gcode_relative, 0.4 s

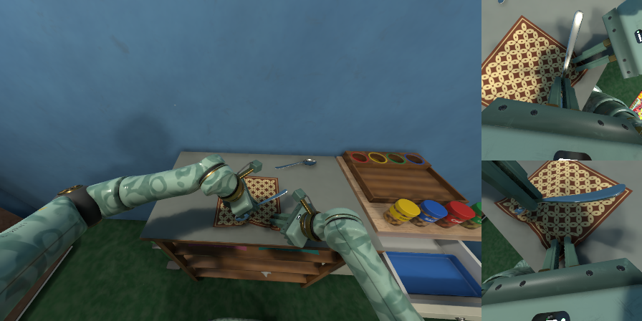R 418 -97 158, 44 53 -73, 79 -61 3, 12. L 436 -25 207, 16 -49 -86, -94 -34 1, 5. Base. Camera 174 4 653, 72 4 -70, 5 -100 0

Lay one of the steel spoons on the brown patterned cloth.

T1 G91 G1 X-1.1 Y-37.3 Z39.0 A-4.8 B-0.4 C4.9 S13.2
T2 G91 G1 X10.4 Y2.7 Z2.4 A10.8 B8.2 C25.9 S0.3
